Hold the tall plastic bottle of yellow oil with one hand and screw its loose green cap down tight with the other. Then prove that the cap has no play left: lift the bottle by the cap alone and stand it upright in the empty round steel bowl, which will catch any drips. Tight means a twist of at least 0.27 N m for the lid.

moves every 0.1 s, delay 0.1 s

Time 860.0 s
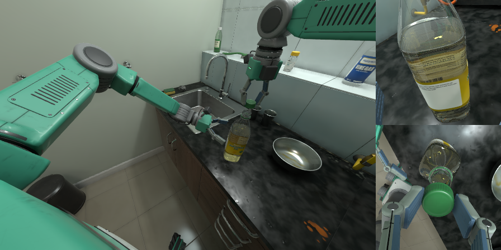C540 R554556347501600500600499496036e591500270 L541597352592526470469500405116e432528343

L532507488500500500500
L525505491
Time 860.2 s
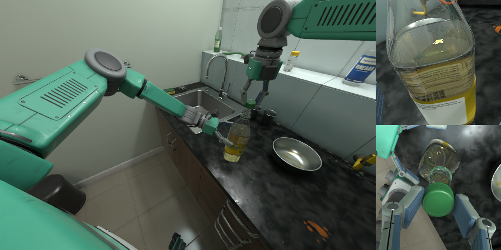C540 R554556347500600500600500496036e591500270 L550600349592526470469500405116e437531343

L514502495
hold
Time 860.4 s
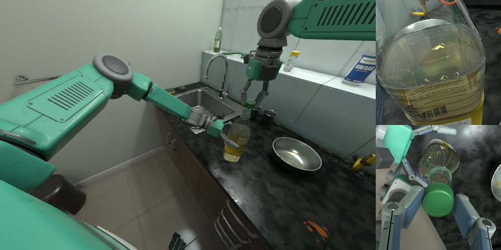C540 R553556347500600500600500496036e591500270 L555601348592526470469499405116e441533343

hold
L499498498500500500460
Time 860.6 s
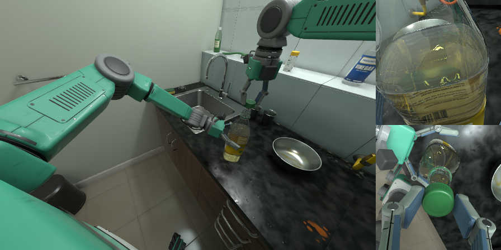C540 R553556347500600500600500496036e590500270 L555601348592526470469499405116e442534343

L500498498500500500460
L500498498500500500460
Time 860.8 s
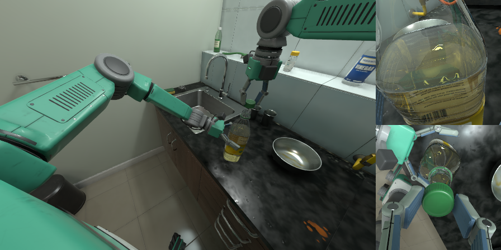C540 R553556347500600500600500496036e590500270 L555601348592526470469499405116e442534343

L500499499501500500461
hold
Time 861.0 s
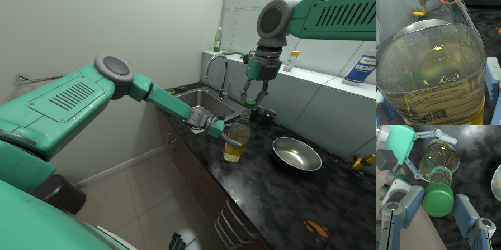C540 R553556347500600500600500496036e590500270 L555601348592526470469499405080e442534343

L501499499500500500500
hold
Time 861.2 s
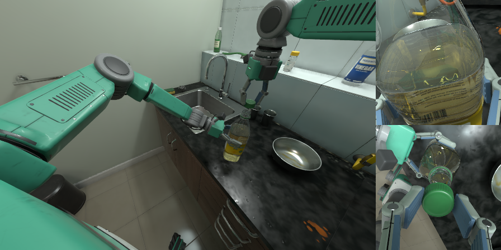C540 R553556347500600500600500496036e590501270 L555601348592526470469500405078e442534343

hold
R502504500
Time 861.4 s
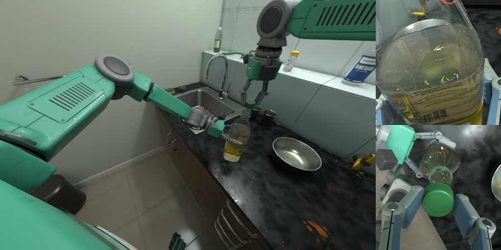C540 R553556347500600500600500496036e591501270 L555601348592526470469500405078e442534343

R503509502
R503512502500500501500
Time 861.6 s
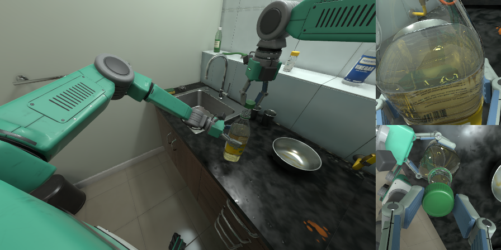C540 R554557348500600500600500496036e591501270 L555601348592526470469500405078e442534343

R502512501
R502513499
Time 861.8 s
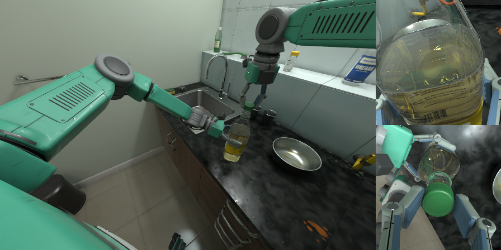C540 R554560349500600500600500496036e591502271 L555601348592526470469500405078e442534343

R501512499
R501510499
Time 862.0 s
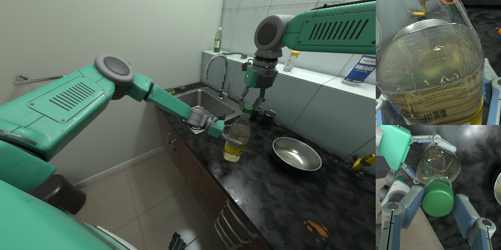C540 R554562349500600500600500496036e591504272 L555601348592526470469500405078e442534343

R500508498
R500505498500505500500
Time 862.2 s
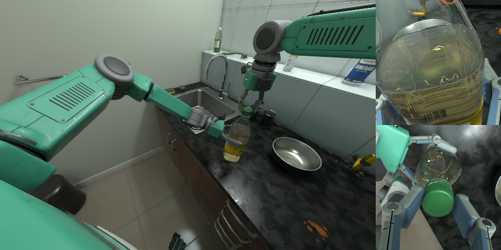C540 R554565349500600500600500496036e591505272 L555601348592526470469500405078e442534343

R501501498500513500500
R501500498500526500500
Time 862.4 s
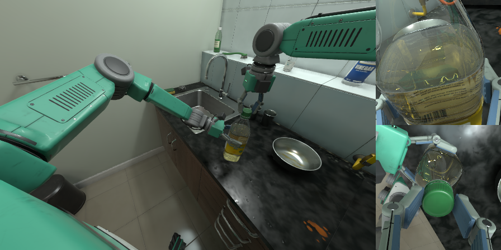C540 R554566349499600500600501491036e592505272 L555601348592526470469500405078e442534343

R501500498500537500500e495500502
R501500498500545500500
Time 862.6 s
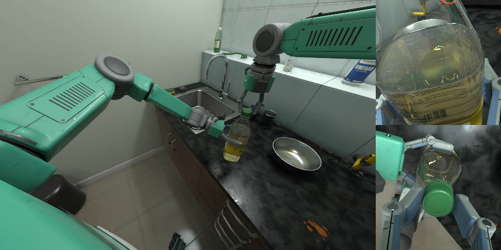C540 R554566349499600500595501470036e591504272 L555601348592526470469500405078e442534343

R501500498500550500500
R500500498499552500500
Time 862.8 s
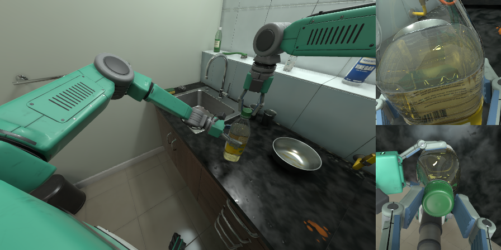C540 R554566349499600500580501440036e591503271 L555601348592526470469500405078e442534343

R500500498499552500500e491497502
R500500498500552500500
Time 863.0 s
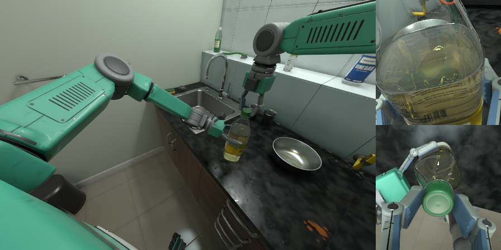C540 R554566349499600500552500415036e589500271 L555601348592526470469500405078e442534343

R500500498500553500500
R500500498500552500500
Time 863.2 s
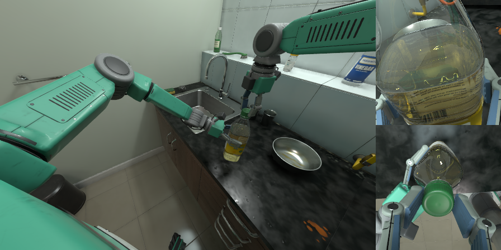C540 R554566349500600500517500401036e587499270 L555601348592526470469500405078e442534343

R499500498499552500500e489497502
R499500499499552500500
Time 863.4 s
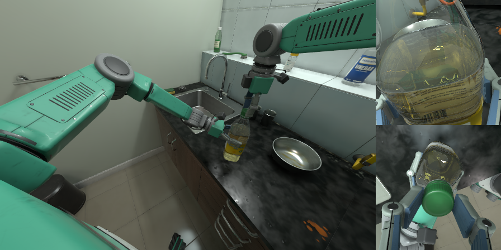C540 R554566349500600500479500402036e585496270 L555601348592526470469500405078e442534344

R500500499500552500500
R500500498500552500500 L501499498
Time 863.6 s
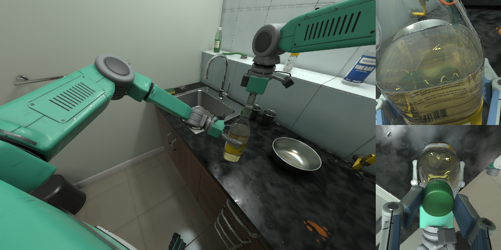C540 R554566349500600500444500417036e583495270 L555601348592526470469499405078e442534343

R499500498500552500500
R499500499500552500500e488499502
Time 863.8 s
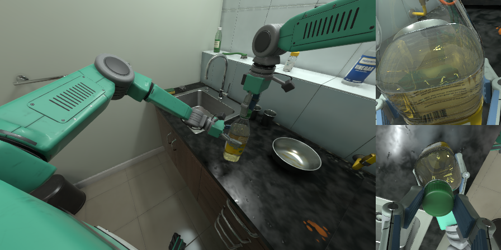C540 R554566349500600500417500444036e580493269 L555601348592526470469499405077e442534344

R499500499500552501500
R500500499500552501500
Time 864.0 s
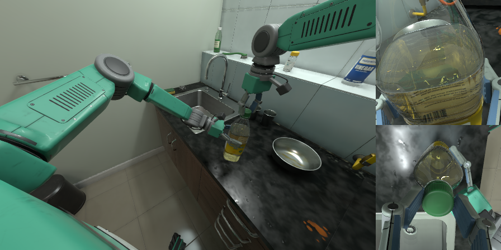C540 R554566348500600500405500469036e578491269 L555601348592526470469499405077e442534344

R500500499500552501500
R500500499500552500500
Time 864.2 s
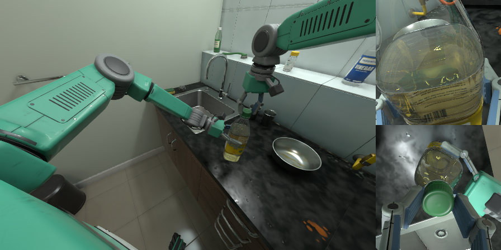C540 R554566348500600500401500516036e575490268 L555601348592526470469499405077e442534344

R500500500500552500500
R500500500500552501500
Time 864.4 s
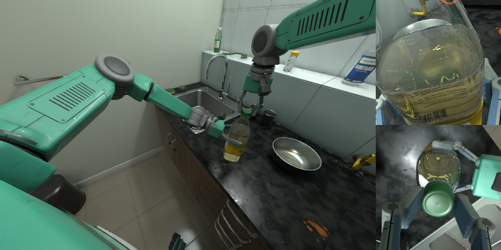C540 R554566348500600500409500542036e571489268 L555601348592526470469499405078e442534343

R500500499500552501500e487502502
R500500499501552500500e493503503
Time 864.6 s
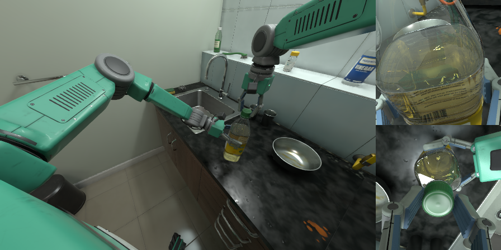C540 R554566349500600499439500579036e568488268 L555601348592526470469499405078e442534343

R501500500501551500500e498505503
R501500500500548501500e501506504 Le504499499
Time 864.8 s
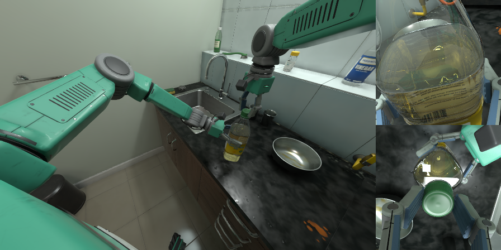C540 R554566349500600500472500596036e566487267 L555601348592526470469500405078e442534343

R501500500500544500500e502506504
R501500499501533500500e504505504
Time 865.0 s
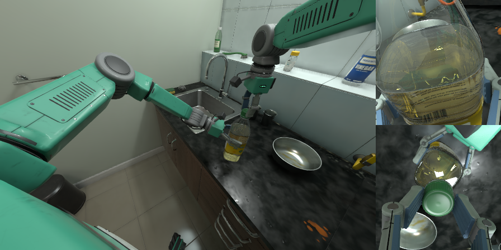C540 R554566349500600499504501600036e566488267 L555601348591526469468500405078e443533343

R501500499501522500500
R501500499501512500500
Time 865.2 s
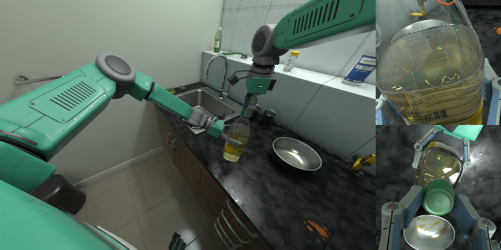C540 R554566349500600500524500597037e566487267 L555601348591526468467500405078e443533343

hold
hold
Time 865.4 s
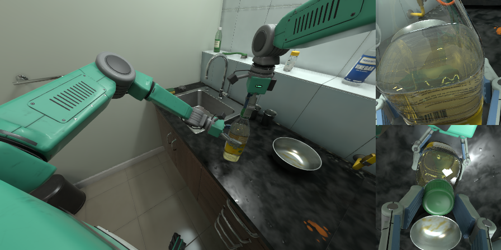C540 R554566349500600500530500595036e566487267 L555601348591526469467500405077e443533343

L501499498500498500538
hold
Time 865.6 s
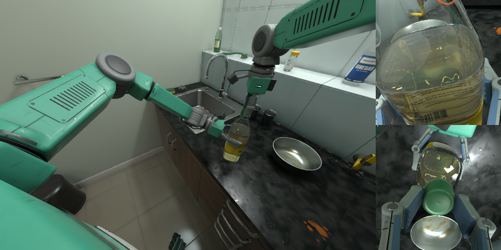C540 R554566349500600500530500595036e566487267 L555601348591526469468500405077e443533343

hold
hold
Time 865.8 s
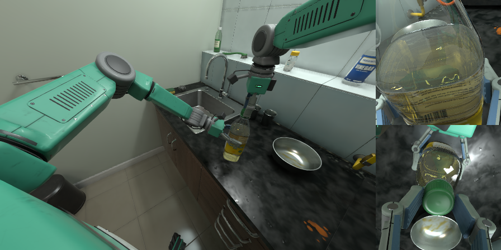C540 R554566349500600500530500595036e566487267 L555601348591526469468500405078e443533343

hold
hold
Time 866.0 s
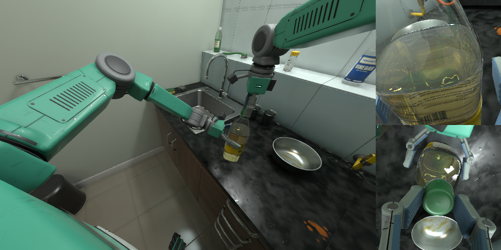C540 R554566349500600500531500595036e566487267 L555601348591526469468499405105e443533343

L499498500
L489495503
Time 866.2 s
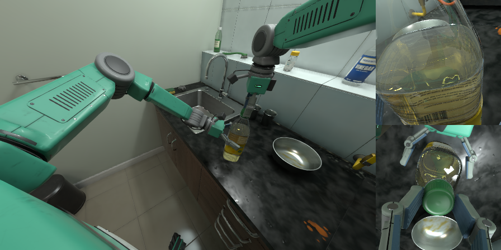C540 R554566349500600500532500595036e566487267 L555601348592526470469499405116e443533343

L477492507
L465488511
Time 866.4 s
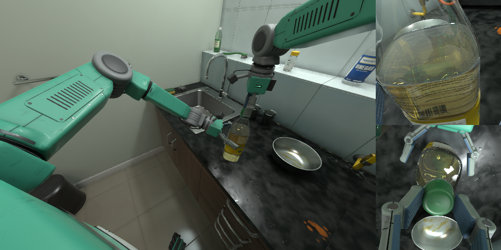C540 R554566349500600500532500595036e565487267 L552600349592526470469500405116e441533343

R500499499 L459485514
R501493499 L458483520e475483498
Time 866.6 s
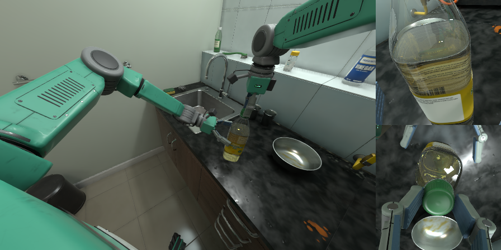C540 R554566349500600500532500595036e566487267 L544598352592526470470500405116e435530344

R501486499 L462481525e481483497
R502474499 L469479530e490485497
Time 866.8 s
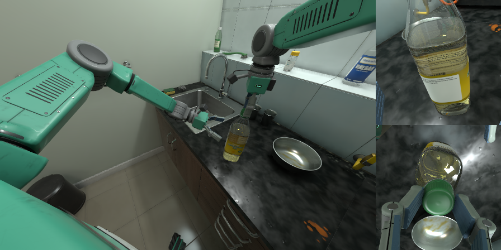C540 R554566349500600500531500595036e566487267 L535595356592526471470499405116e428526343

R502465497 L476478531
R506458496 L482481527
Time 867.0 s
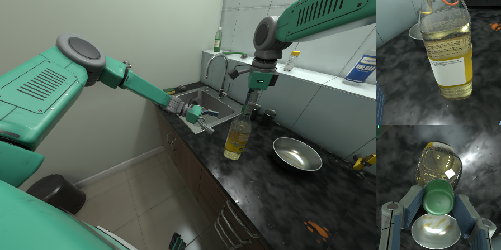C540 R554561349500600500531500595036e566486266 L529591363592526470470499405116e425523342

R512453496 L488486519
R522455495 L495492509
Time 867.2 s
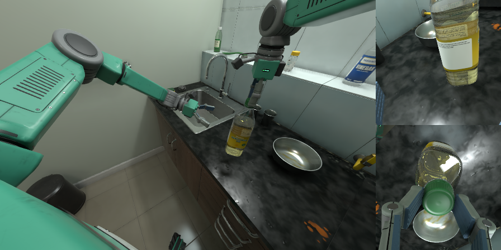C540 R555553348500600500531500595036e566484264 L526587369592526470469499405116e424521341

R532462493
R541474492e523502499 L501498498
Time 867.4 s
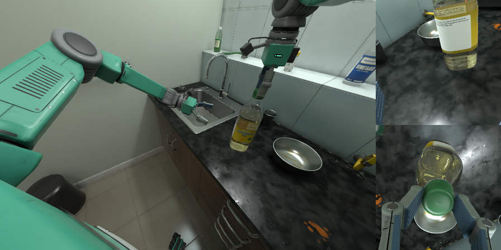C540 R561544348500600500531500595036e568482262 L525586371592526470469499405116e424520341

R546484492
R548493492
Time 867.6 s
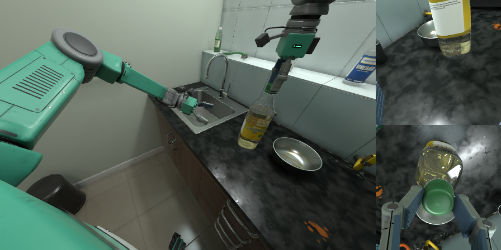C540 R569540347500600500531500595036e572480260 L525586371592526470469499405116e424520341

R548497492500500500500
R548498492
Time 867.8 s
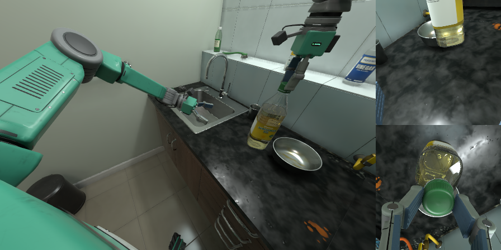C540 R579540345500600500531500595036e577480259 L525586371592526470469499405116e424520341

R548498492
R548498492
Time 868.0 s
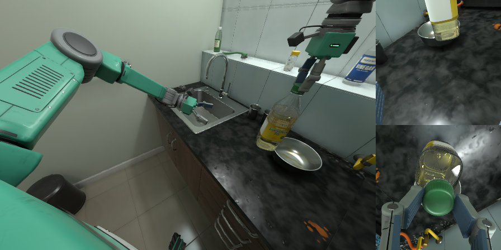C540 R589540344499600500531500595036e582481258 L525586371592526470469499405116e424520341

R547498491
R546498491
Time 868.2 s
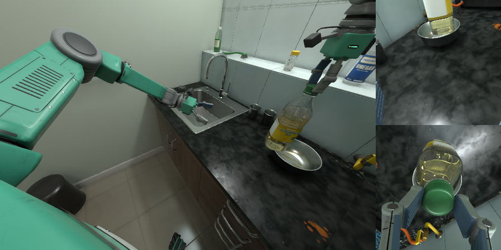C540 R600541343499600500531500595036e587482258 L525586371592526470469499405116e423520341

R543497492
R538497493
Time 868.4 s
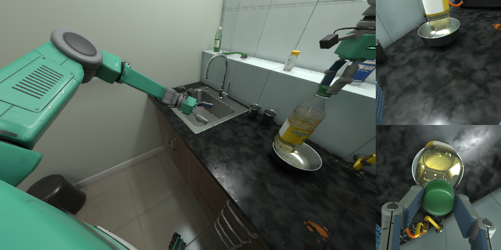C540 R609541342499600500531500595036e591483257 L524586371592526470469499405116e423520341

R531497493e518516505
R523497494e514515506
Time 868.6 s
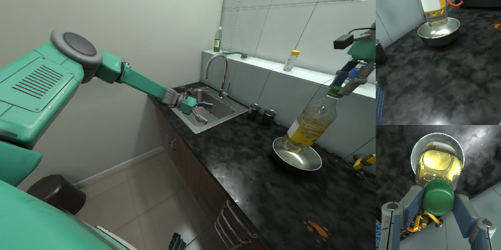C540 R617542341500600500531500595036e595485257 L524586371592526470469499405116e423520341

R517497495
R509497496
